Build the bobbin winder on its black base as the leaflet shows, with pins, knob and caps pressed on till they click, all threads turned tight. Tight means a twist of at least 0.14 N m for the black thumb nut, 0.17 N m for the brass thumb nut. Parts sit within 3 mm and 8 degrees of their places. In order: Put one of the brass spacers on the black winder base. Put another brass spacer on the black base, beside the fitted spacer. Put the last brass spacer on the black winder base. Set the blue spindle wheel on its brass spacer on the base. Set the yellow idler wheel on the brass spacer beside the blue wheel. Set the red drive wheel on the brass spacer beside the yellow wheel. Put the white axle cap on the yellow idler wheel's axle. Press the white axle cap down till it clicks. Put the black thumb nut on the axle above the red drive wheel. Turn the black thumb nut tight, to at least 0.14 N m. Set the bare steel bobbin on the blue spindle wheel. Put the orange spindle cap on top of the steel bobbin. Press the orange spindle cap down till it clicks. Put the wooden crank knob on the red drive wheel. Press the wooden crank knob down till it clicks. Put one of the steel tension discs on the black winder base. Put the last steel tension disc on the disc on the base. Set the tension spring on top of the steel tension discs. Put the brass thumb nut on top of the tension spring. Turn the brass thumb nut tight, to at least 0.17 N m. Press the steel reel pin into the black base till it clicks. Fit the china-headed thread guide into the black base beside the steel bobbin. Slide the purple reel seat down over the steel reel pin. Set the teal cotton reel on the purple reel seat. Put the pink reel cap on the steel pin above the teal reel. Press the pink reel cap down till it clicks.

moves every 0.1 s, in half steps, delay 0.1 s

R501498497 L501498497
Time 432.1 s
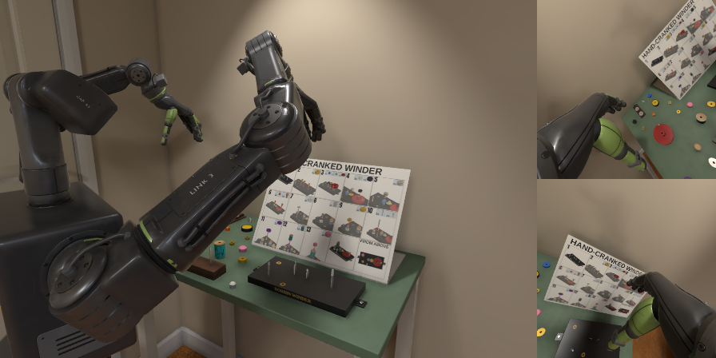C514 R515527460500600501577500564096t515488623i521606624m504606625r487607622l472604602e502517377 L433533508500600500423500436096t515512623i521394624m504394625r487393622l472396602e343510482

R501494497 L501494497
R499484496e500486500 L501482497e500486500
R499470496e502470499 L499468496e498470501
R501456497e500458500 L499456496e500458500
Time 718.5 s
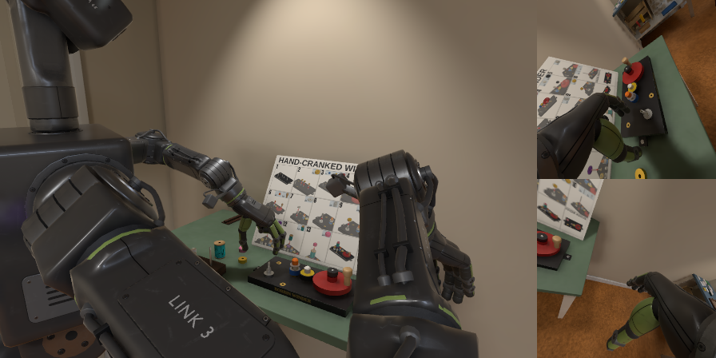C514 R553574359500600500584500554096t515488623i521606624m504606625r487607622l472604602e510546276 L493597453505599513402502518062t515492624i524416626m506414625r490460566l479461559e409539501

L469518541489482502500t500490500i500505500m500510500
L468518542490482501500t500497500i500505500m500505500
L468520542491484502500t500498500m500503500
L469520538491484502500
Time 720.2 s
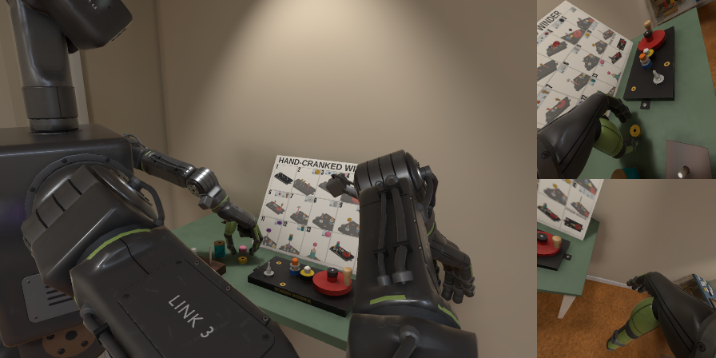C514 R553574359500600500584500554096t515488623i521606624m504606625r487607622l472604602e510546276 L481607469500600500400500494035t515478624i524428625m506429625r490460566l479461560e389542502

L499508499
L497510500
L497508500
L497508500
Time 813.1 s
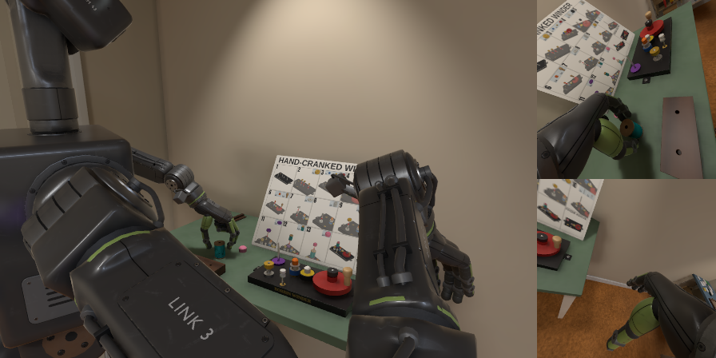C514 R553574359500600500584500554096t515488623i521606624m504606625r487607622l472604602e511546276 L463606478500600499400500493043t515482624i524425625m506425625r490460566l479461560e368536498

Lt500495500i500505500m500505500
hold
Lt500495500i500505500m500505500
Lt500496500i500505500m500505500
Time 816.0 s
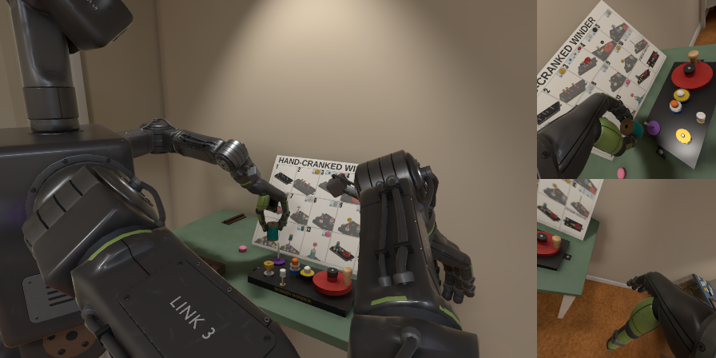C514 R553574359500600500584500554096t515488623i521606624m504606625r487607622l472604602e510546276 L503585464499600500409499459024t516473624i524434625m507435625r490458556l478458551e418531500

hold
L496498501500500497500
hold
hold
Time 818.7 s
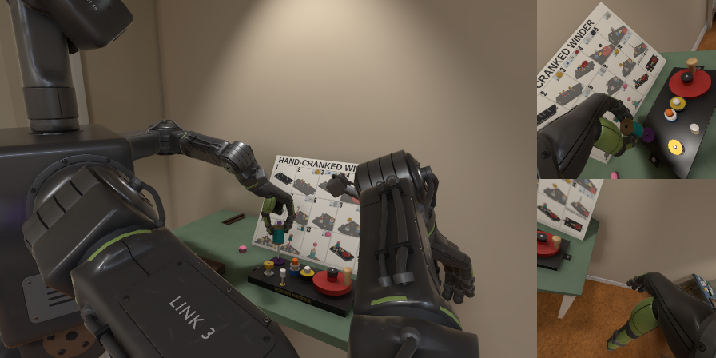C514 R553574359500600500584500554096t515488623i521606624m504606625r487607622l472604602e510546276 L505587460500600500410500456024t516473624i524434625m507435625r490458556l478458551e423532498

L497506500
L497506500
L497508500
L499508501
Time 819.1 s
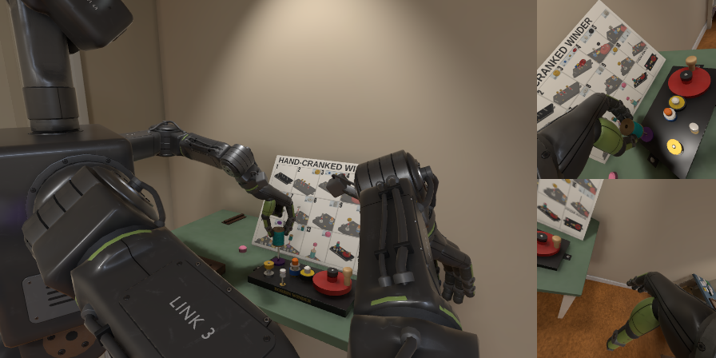C514 R553574359500600500584500554096t515488623i521606624m504606625r487607622l472604602e510546276 L505588460500600500410500456024t516473624i524434625m507435625r490458556l478458551e423533498

L499508501
L497508500
L497508500
L497508500
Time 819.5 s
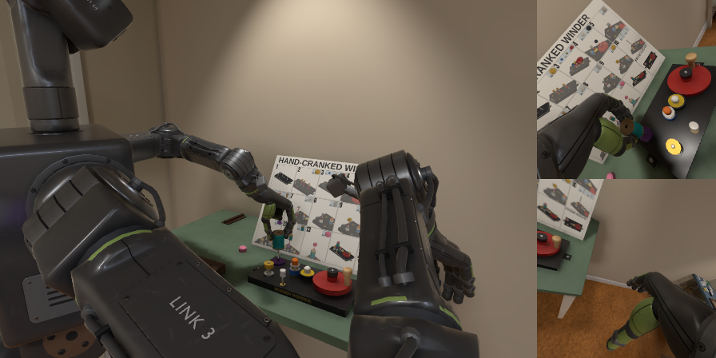C514 R553574359500600500584500554096t515488623i521606624m504606625r487607622l472604602e510546276 L505591460500600500410500456024t516473624i524434625m507435625r490458556l478458551e423534498

L499510501
L499510501e506496498
L497508500e506496498
Re500500500 L497508500e501504499
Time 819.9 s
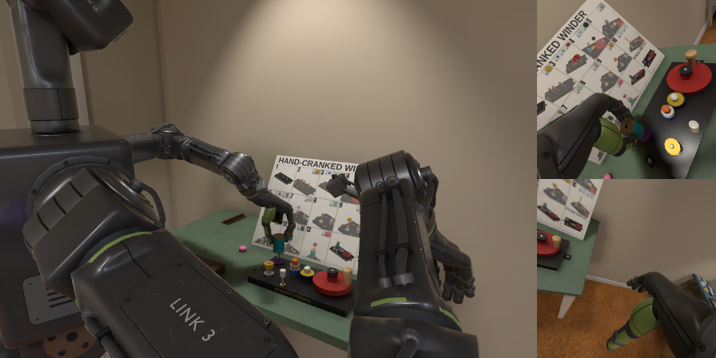C514 R553574359500600500584500554096t515488623i521606624m504606625r487607622l472604602e510546276 L505593460500600500410500456024t516473624i524434625m507435625r490458556l478458551e423534498

L496508501
L497508503
L496512501
L499508501
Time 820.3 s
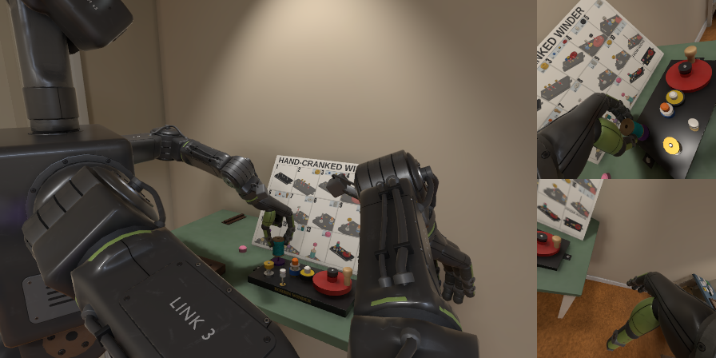C514 R553574359500600500584500554096t515488623i521606624m504606625r487607622l472604602e510546276 L505595460500600500410500456024t516473624i524434625m507435625r490458556l478458551e423535498

L497508500
L497508500
L497510500
L497510500
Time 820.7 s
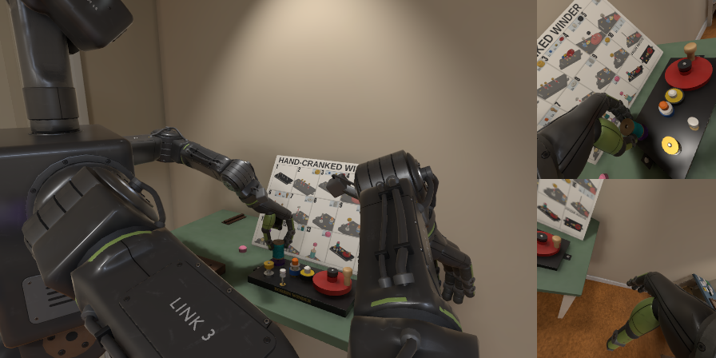C514 R553574359500600500584500554096t515488623i521606624m504606625r487607622l472604602e510546276 L505598460500600500410500456024t516473624i524434625m507435625r490458556l478458551e423537498

L497510500
L499508501
L499508501
L497508500
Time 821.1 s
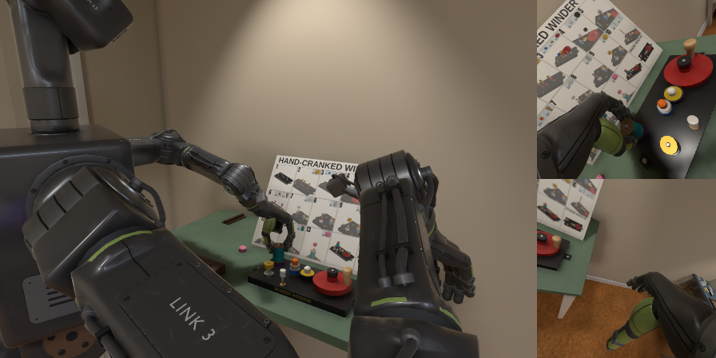C514 R553574359500600500584500554096t515488623i521606624m504606625r487607622l472604602e510546276 L505600460500600500410500456024t516473624i524434625m507435625r490458556l478458551e423538498

L497498500
hold
hold
hold
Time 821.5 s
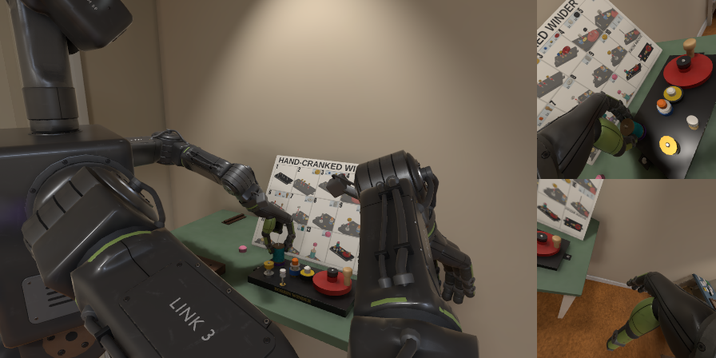C514 R553574359500600500584500554096t515488623i521606624m504606625r487607622l472604602e510546276 L505600460500600500410500456024t516474624i524435625m507435625r490458556l478458551e424538498

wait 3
Lt500490498i499504499m499504499r500499500
Lt500497500i500501500m500501500r500499500
Lt500501500i500499500m500499500r500501500
Lt500503500i500497500m501497500r500501500
Lt500505500i500495500m500493500
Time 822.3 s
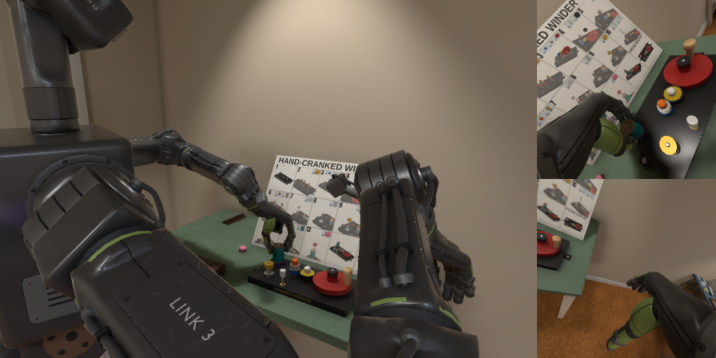C514 R553574359500600500584500554096t515488623i521606624m504606625r487607622l472604602e510546276 L505600460500600500410500456027t516475625i524433625m506434625r490458556l478458551e424538498

Lt500506500i500494500m500492500r500501502l500501501
Lt500503500m500495500r500501506l500502505
Lm500498500l500502504
L497494500t499500500l501501506
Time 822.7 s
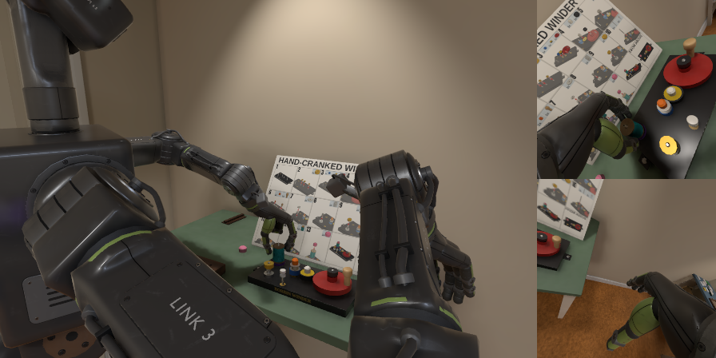C514 R553574359500600500584500554096t515488623i521606624m504606625r487607622l472604602e510546276 L505600460500600500410500456039t516480624i524427625m507426625r490459560l478460553e424538498

L499480501r500500502
L495466507t500498500m500501500r500500504l501500504
L485462532500506500500t500493499i499502500m500503499r500500503l500500502
L474466558500512500500t500499500i499500500m500501500r500500503
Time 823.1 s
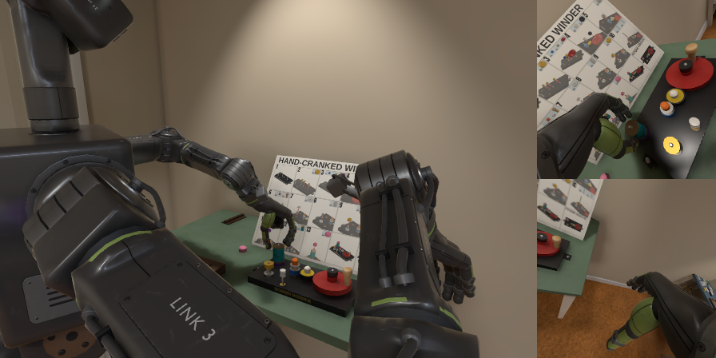C514 R553574359500600500584500554096t515488623i521606624m504606625r487607622l472604602e510546276 L505596461500600500410500456038t515479624i524427625m507427625r490459564l479461559e423537498

L461478580500516500500t500494499i499503500m500503499r499500500
L447492588500520500500t500502500i500501500m500500501r500500501e401486518
L429498577500520500500
L416502559500520500500
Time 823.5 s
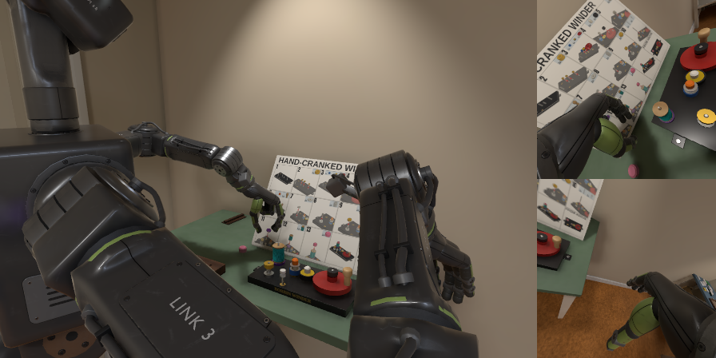C514 R553574359500600500584500554096t515488623i521606624m504606625r487607622l472604602e510546276 L496592478500600500405500468032t515476624i523429625m507429625r490459566l478461559e406533502

L417522545500518500500
L429544534500514500500
L459556517499508501500
L486554505
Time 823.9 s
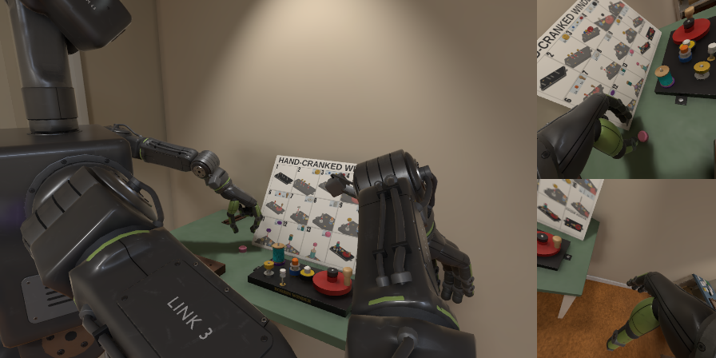C514 R553574359500600500584500554096t515488623i521606624m504606625r487607622l472604602e510546276 L480599488500600500402500480034t515478624i523429625m507428626r490459566l478461559e384534502

L500532500500500500500
hold
hold
hold
hold
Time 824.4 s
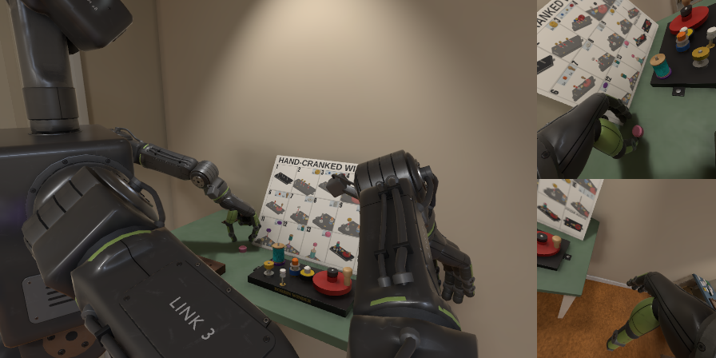C514 R553574359500600500584500554096t515488623i521606624m504606625r487607622l472604602e510546276 L479605488499600500402499480034t515478624i523429625m507428626r490459566l478461559e384537502

L499498499
hold
L500498497
hold
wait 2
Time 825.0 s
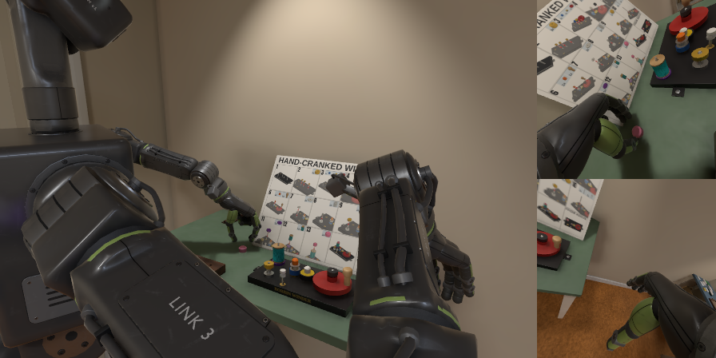C514 R553574359500600500584500554096t515488623i521606624m504606625r487607622l472604602e510546276 L480605487499600500402500480034t515478624i523429625m507428626r490459566l478461559e384537502

L497500500
L497504500
L497508500
L499510499
L499510499
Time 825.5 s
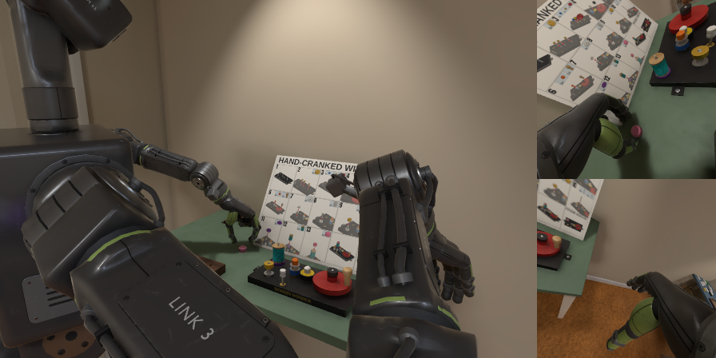C514 R553574359500600500584500554096t515488623i521606624m504606625r487607622l472604602e510546276 L479606488500600500402500480034t515478624i523429625m507428626r490459566l478461559e384537502

L499510499
L497510500
L497508500
L497508500
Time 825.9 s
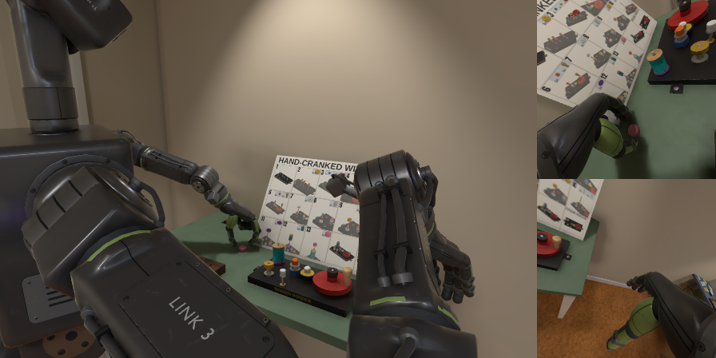C514 R553574359500600500584500554096t515488623i521606624m504606625r487607622l472604602e510546276 L479609487499600500402499480034t515478624i523429625m507428626r490459566l478461559e385538502

L499510499
L499510499
L499508499
L497508500
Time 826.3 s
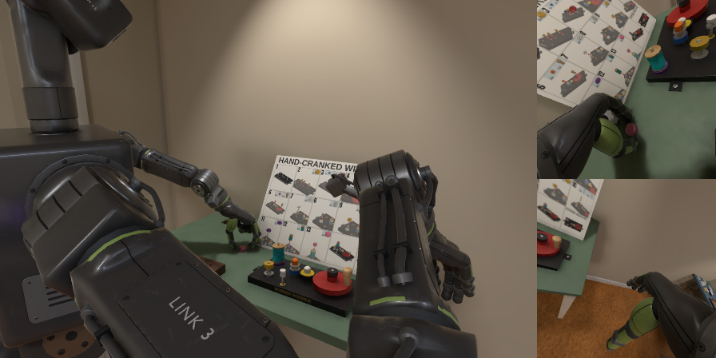C514 R553574359500600500584500554096t515488623i521606624m504606625r487607622l472604602e510546276 L479611487499600500402499480034t515478624i523429625m507428626r490459566l478461559e385539502

L497510500
L499510499
L497498500
L496496498m500499500
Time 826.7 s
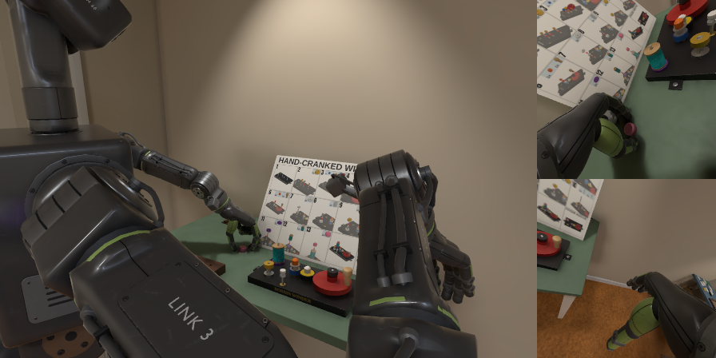C514 R553574359500600500584500554096t515488623i521606624m504606625r487607622l472604602e510546276 L480612487500600500402500480034t515478624i523429625m506429625r490459566l478461559e385540502

hold
hold
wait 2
Lt500496500i500504500m500505500
hold
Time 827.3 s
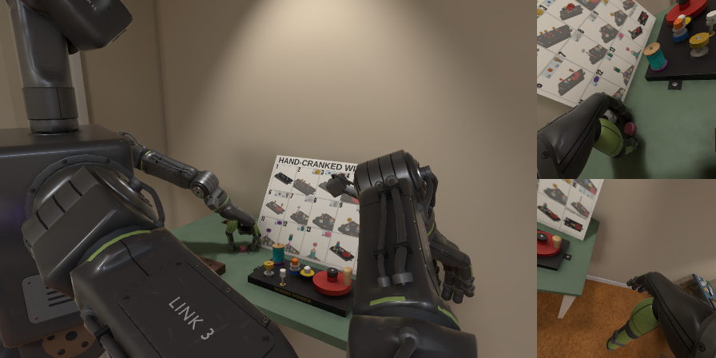C514 R553574359500600500584500554096t515488623i521606624m504606625r487607622l472604602e510546276 L479612487499600500402499480034t515478624i523429625m507428625r490459566l478461559e385540502

Li500504500m500505500
Lt500497500i500504500m500505500
Lt500497500i500504500m500505500
Li500504500m500505500
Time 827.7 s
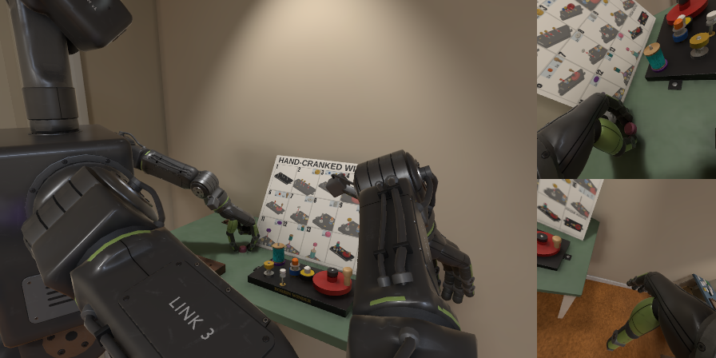C514 R553574359500600500584500554096t515488623i521606624m504606625r487607622l472604602e510546276 L479612487499600500402500480024t515474624i523434625m507435625r490459566l478461559e385539502

Lt500497500i500504500m500505500
Lt500501500i500504500m500501500
L499500499i500505500m500499500
Lt500498500i500501500m500502499
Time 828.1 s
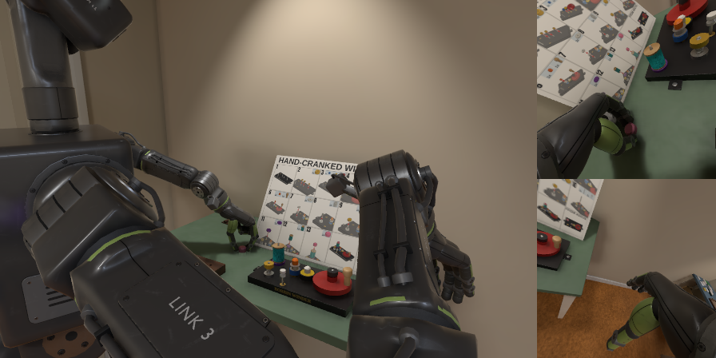C514 R553574359500600500584500554096t515488623i521606624m504606625r487607622l472604602e510546276 L479612487500600500402500480020t515474624i524439625m507438626r490459566l478461559e385539502

Lt500492498i500501499m500504498r500500499
L497500500t501491498r500500497l501500497
Lt501493498m500503499
Lt501493499i499502499m499504499r500500497
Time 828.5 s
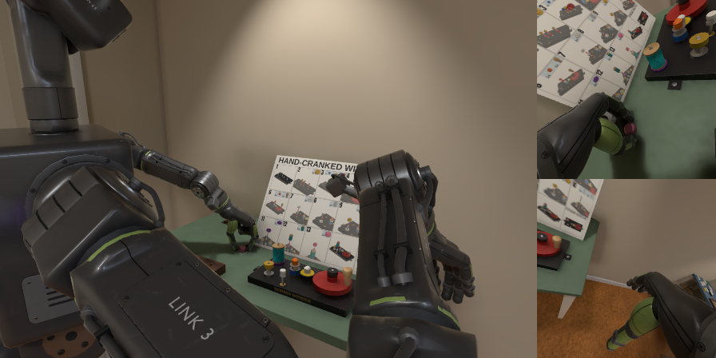C514 R553574359500600500584500554096t515488623i521606624m504606625r487607622l472604602e510546276 L479612487500600500402500480018t515472624i524439625m507439625r490459564l479461558e385540502

L500500500t500493499i499503499r500500497l500500498
Ll500500498
Lt500492498r500500497l500500498
Lt500490497i500504499m500505498r500500497l500499498
Lt500489497l500499498
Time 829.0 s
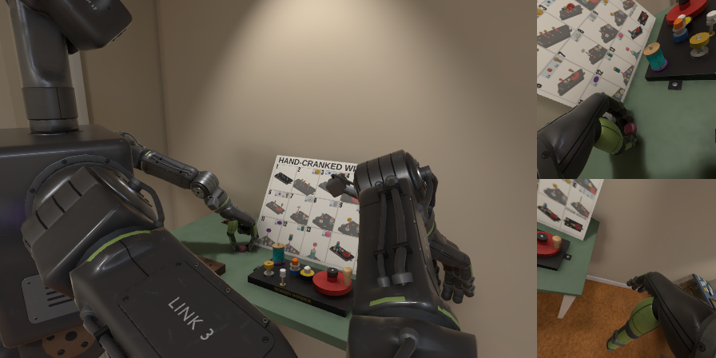C514 R553574359500600500584500554096t515488623i521606624m504606625r487607622l472604602e510546276 L479612487500600500402500480018t515472624i523439625m506439625r491460561l479461555e385540502

Li499505499m500506498r499499497l500499498
Ll500499498
hold
hold
L499484499r500499499l500499499
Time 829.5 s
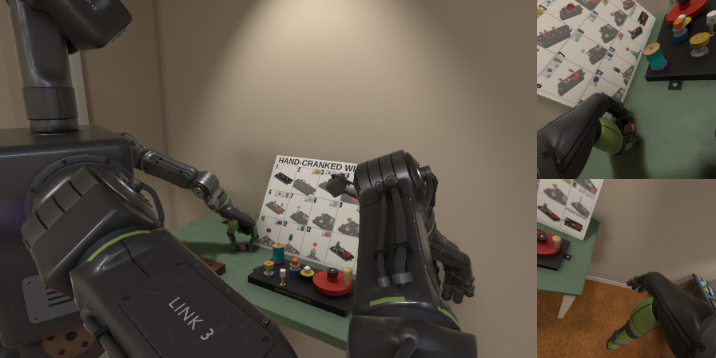C514 R553574359500600500584500554096t515488623i521606624m504606625r487607622l472604602e510546276 L479612487500600500402500480017t515471624i523439625m506440625r490459557l478459552e385540502

L503468495500498500500
L527456473500492500500
L551452452500486500500
L566450439500484500500
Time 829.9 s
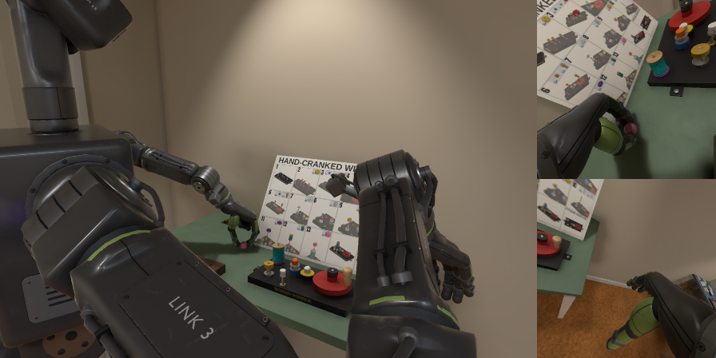C514 R553574359500600500584500554096t515488623i521606624m504606625r487607622l472604602e510546276 L482607485500600500403499478017t515471624i523439625m506439625r490458556l478458551e387539502

L570450435500482500500e601490499
L572448433500480500500
L569448436501480499500
L556458445501484499500
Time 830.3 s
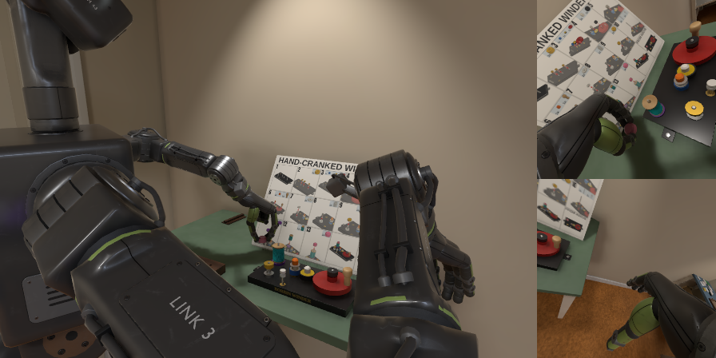C514 R553574359500600500584500554096t515488623i521606624m504606625r487607622l472604602e510546276 L497596471499600500406499465017t515471624i523439625m506439625r490458556l478458551e408537502

L541468458500488500500
L523480477
hold
hold
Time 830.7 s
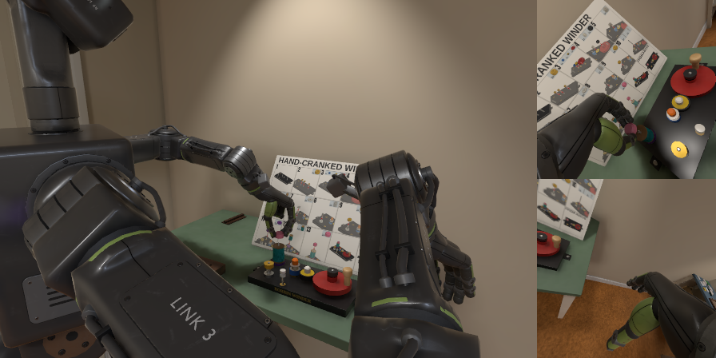C514 R553574359500600500584500554096t515488623i521606624m504606625r487607622l472604602e510546276 L507589462499600500410499456017t515471624i523439625m506439625r490458556l478458551e423536498

hold
hold
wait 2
L496500501
hold
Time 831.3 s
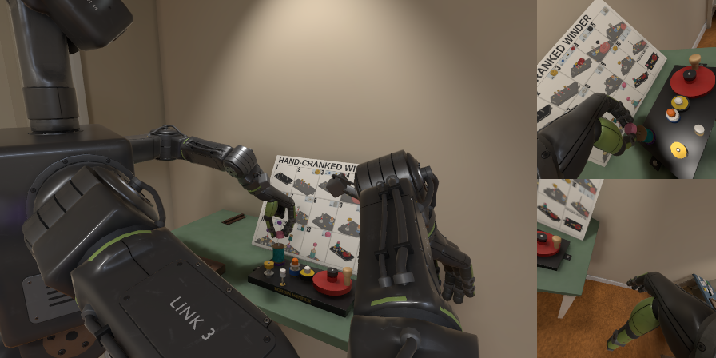C514 R553574359500600500584500554096t515488623i521606624m504606625r487607622l472604602e510546276 L507589462500600500410500456017t515471624i523439625m506439625r490458556l478458551e423536498

hold
hold
L499498501
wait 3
L496500498501500499500
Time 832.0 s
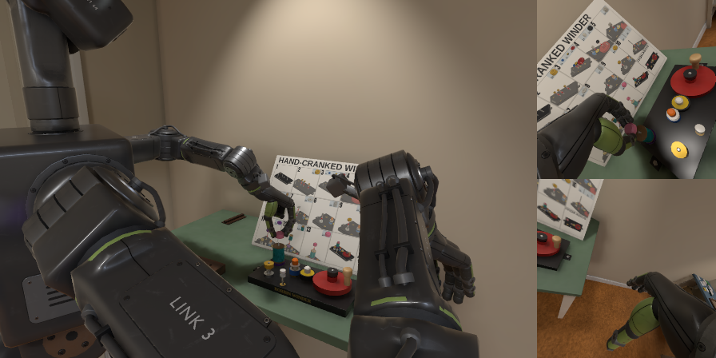C514 R553574359500600500584500554096t515488623i521606624m504606625r487607622l472604602e510546276 L506590462500600500410500456017t515471624i523439625m506439625r490458556l478458551e422536498

L496502496503500497500
L496504493503500497500
L495504491503500497500
L493506493503500497500
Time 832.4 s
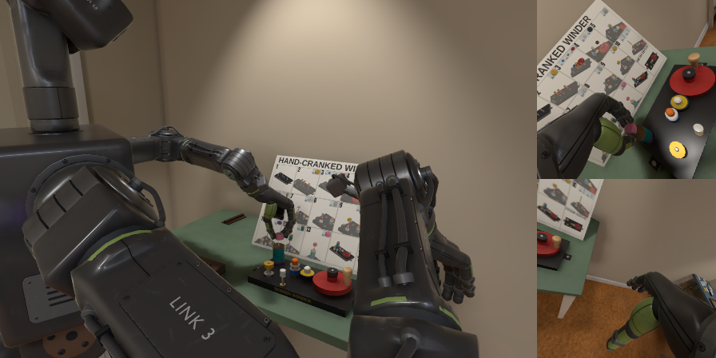C514 R553574359500600500584500554096t515488623i521606624m504606625r487607622l472604602e510546276 L506591461501600502410502456017t515471624i523439625m506439625r490458556l478458551e423536498

L495506494503500497500
L496506496
L499506499500500497500
L499506501
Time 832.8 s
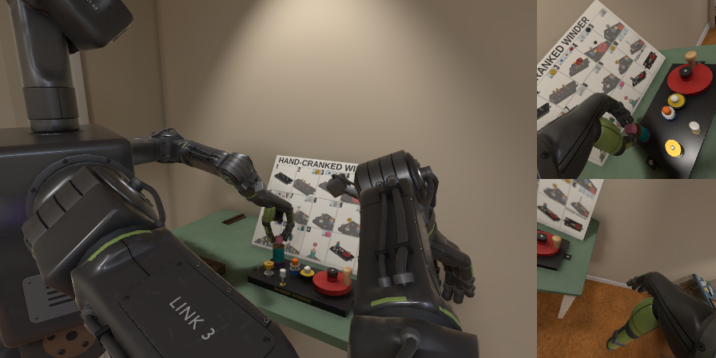C514 R553574359500600500584500554096t515488623i521606624m504606625r487607622l472604602e510546276 L506592460503600503410504456017t515471624i523439625m506439625r490458556l478458551e423538498

L497506500
L497504500
L497506500
L499506501
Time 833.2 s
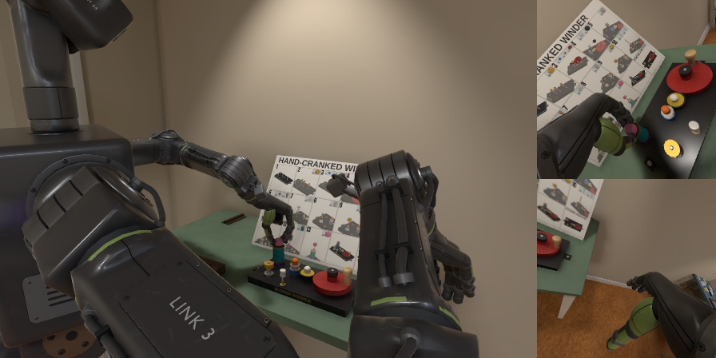C514 R553574359500600500584500554096t515488623i521606624m504606625r487607622l472604602e510546276 L506594460503600503410504456017t515471624i523439625m506439625r490458556l478458551e423539498

L499508501
L497506500
L497498500t499490498m500506497r500499499
hold
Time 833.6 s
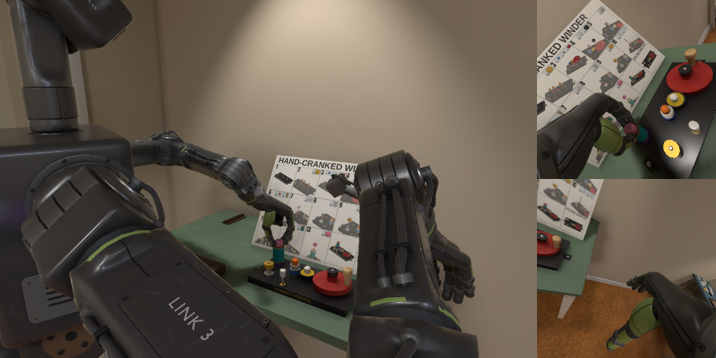C514 R553574359500600500584500554096t515488623i521606624m504606625r487607622l472604602e510546276 L506595460504600503410505456017t515471624i523439625m506439625r490458556l478458551e423539498

hold
hold
hold
hold
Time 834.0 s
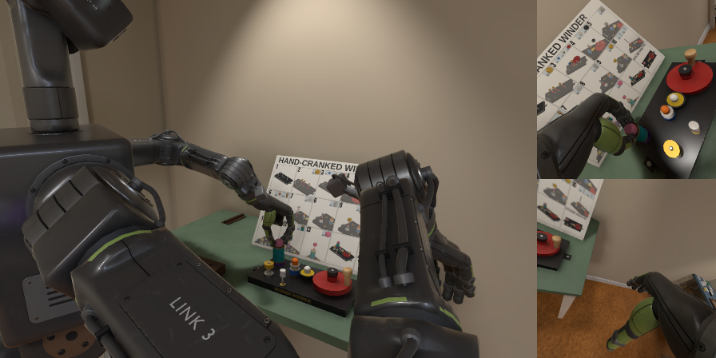C514 R553574359500600500584500554096t515488623i521606624m504606625r487607622l472604602e510546276 L506594460503600503410504456017t514472624i523439625m506440625r490457555l478458551e423539498

Lt500492498i500503499m500505498
Lt500497500i500501500m500502500
Lt500501500i500499500m500499500
Lt500503500i500497500m500497500
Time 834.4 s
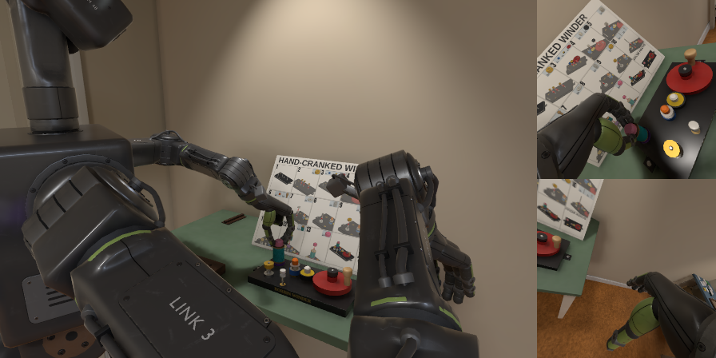C514 R553574359500600500584500554096t515488623i521606624m504606625r487607622l472604602e510546276 L506594460503600503410504456018t514472624i523439625m506439625r490457555l478458551e423539498

Lt500505500i500495500m500495500
Lt501505500i500492500m500491500r500501504l500502503
Lt501502500i500494500m500494500l500501503
Lt501499500r500502507l501502506
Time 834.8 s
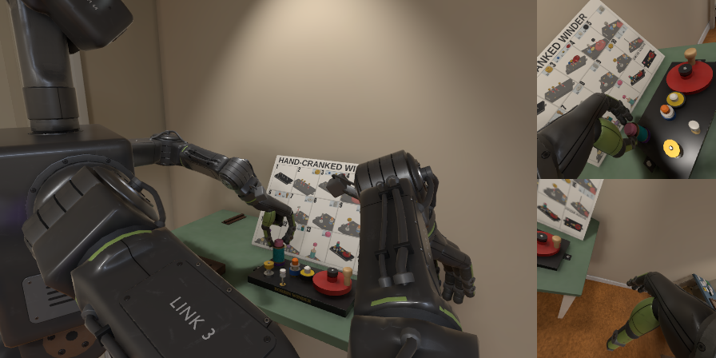C514 R553574359500600500584500554096t515488623i521606624m504606625r487607622l472604602e510546276 L506595460503600503410504456030t515477624i523433625m506432625r490458557l478459552e423539498

L497494500r500501503l501501503
L496482501503500495500t500499500r500500502
L494470500505500488500r500500502l500500502
L493474501507500478500r500500503
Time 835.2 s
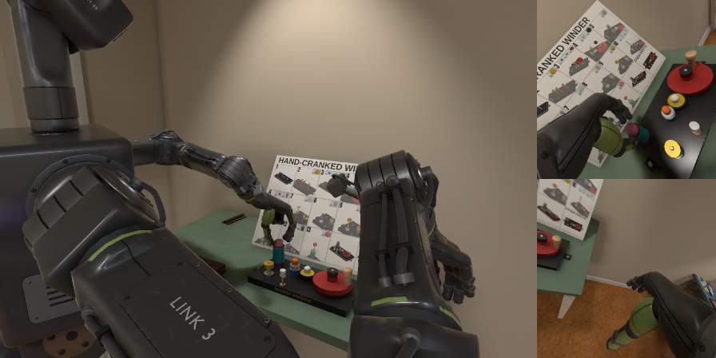C514 R553574359500600500584500554096t515488623i521606624m504606625r487607622l472604602e510546276 L506592460506600505410507456030t515476624i523431625m506431625r490459562l479460556e423539498

L490488501509500471500r500500502
L487496501509500468500r500500502l500500502
L489498499510500467500
L492498500510500467500
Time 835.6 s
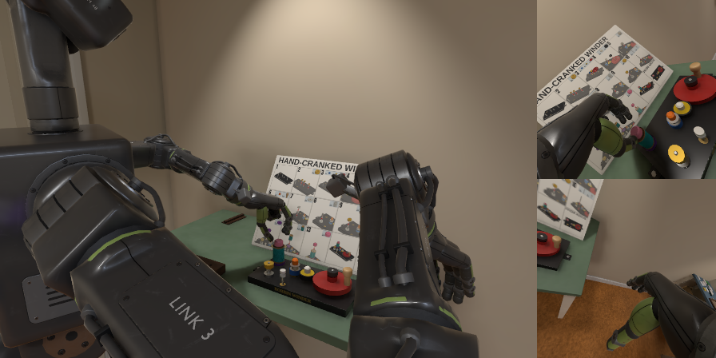C514 R553574359500600500584500554096t515488623i521606624m504606625r487607622l472604602e510546276 L505590460527596511414529458030t515476624i523431625m506431625r490459565l478460559e417542499

L492498500510500467500r500501501l501501501e473528503
L490498501510500467500
L489498499510500469500
L493500498507500481500
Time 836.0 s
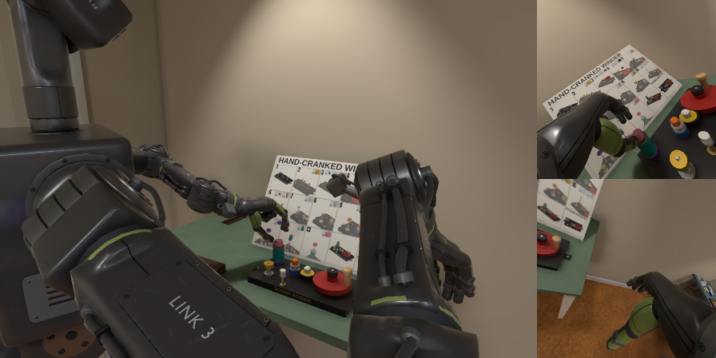C514 R553574359500600500584500554096t515488623i521606624m504606625r487607622l472604602e510546276 L504589461549585518424552461030t515476624i523431625m506431625r490460566l479461560e411548500

L497498500
hold
hold
Lt504498500i501496501m500499500
Lt527487498i502476500m500487503r500500505l500500501
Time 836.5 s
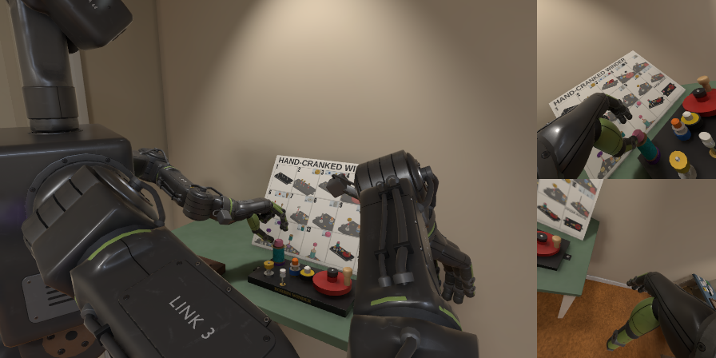C514 R553574359500600500584500554096t515488623i521606624m504606625r487607622l472604602e510546276 L504589460554582520427557462030t515476624i523431625m506431625r490460566l479461560e410551499

Lt547466486i503449490m500458502r498490535l499500513
Lt547448469i502439477m499440493r494448554l492478540
Lt522439457i501455477m498434475r493404531l483436537
Lt497450461i500478484r495411501l480422513
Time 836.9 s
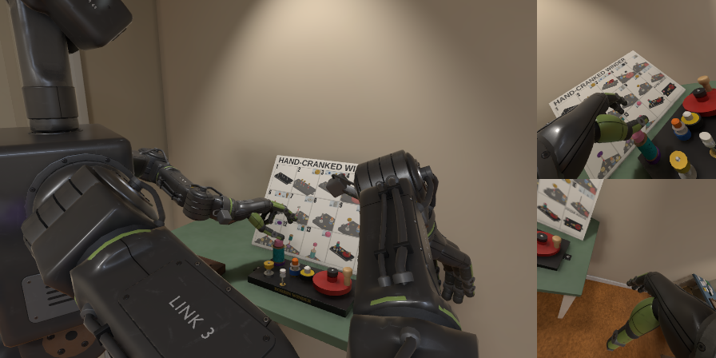C514 R553574359500600500584500554096t515488623i521606624m504606625r487607622l472604602e510546276 L504589461554582520427557462045t561447613i526383618m506392628r488451602l479461577e410551499

Lt490472476i500492493r498448482l484439488
Lt494491493i498501501m499496496
Lt498507506i493522517m499517512r500506504l498495495
Lt493521513i490555527m499570518r502547517l503521512
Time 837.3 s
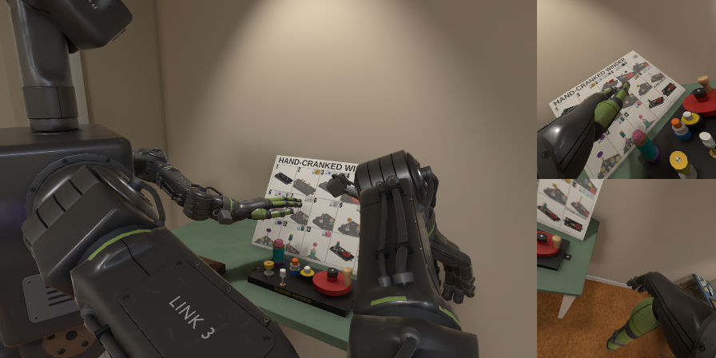C514 R553574359500600500584500554096t515488623i521606624m504606625r487607622l472604602e510546276 L504589461554582520427557462029t561399575i526361602m505349605r483362604l457381589e410551499

Lt481534512i493578520m501600487r506587496l513561510
Lt469543502i497568506m502583459r507585458l519574483
Lt470537493m502539456r504550450l515556462
Lt479524492i501517496l511522465
